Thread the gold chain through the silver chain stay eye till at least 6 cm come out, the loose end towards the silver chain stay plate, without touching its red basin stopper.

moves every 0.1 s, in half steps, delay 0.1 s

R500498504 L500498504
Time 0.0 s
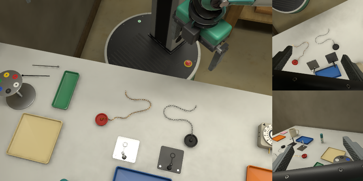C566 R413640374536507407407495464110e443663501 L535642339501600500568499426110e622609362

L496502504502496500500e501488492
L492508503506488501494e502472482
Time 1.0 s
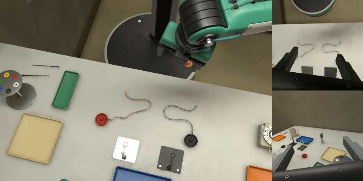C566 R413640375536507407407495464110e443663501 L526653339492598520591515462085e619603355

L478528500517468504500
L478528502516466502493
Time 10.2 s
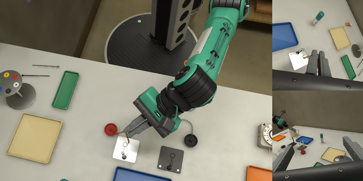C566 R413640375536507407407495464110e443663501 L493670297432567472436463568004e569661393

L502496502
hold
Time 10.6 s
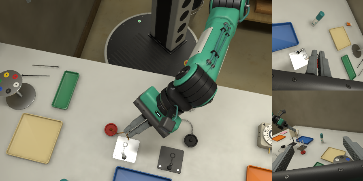C566 R413640375536507407407495464110e443663501 L493670297432567472436463568004e569661393

hold
hold
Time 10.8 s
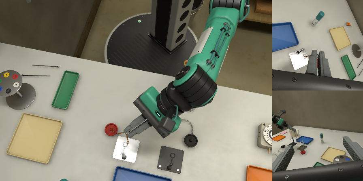C566 R413640375536507407407495464110e443663501 L493670297432567472436463568004e569661393

hold
hold
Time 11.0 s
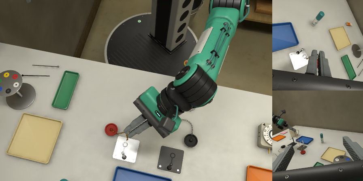C566 R413640375536507407407495464110e443663501 L493670297432567472436463568004e569661393

hold
hold
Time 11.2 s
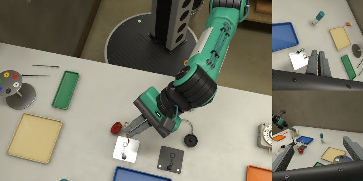C566 R413640375536507407407495464110e443663501 L493670297432567472436463568004e569661393

hold
hold
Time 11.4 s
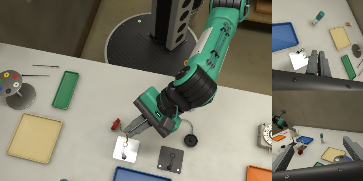C566 R413640375536507407407495464110e443663501 L493670297432567472436463568004e569661393

hold
hold
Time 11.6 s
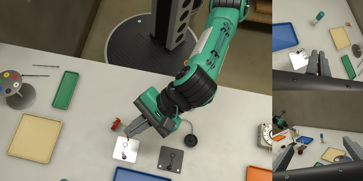C566 R413640375536507407407495464110e443663501 L493670297432567472436463568004e569661393

hold
hold
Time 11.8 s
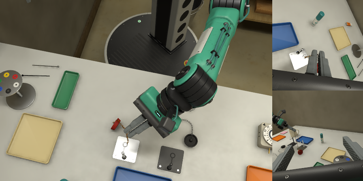C566 R413640375536507407407495464110e443663501 L493670297432567472436463568004e569661393

hold
hold
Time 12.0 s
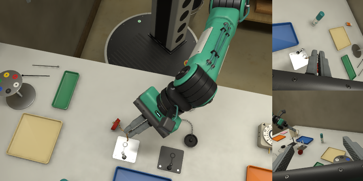C566 R413640375536507407407495464110e443663501 L493670297432567472436463568004e569661393

hold
hold
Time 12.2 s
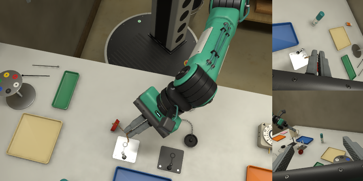C566 R413640375536507407407495464110e443663501 L493670297432567472436463568004e569661393

hold
hold
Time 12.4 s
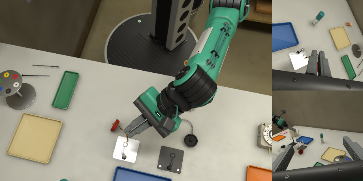C566 R413640375536507407407495464110e443663501 L493670297432567472436463568004e569661393

hold
hold
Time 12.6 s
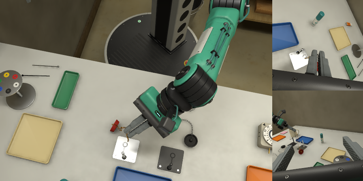C566 R413640375536507407407495464110e443663501 L493670297432567472436463568004e569661393

hold
hold
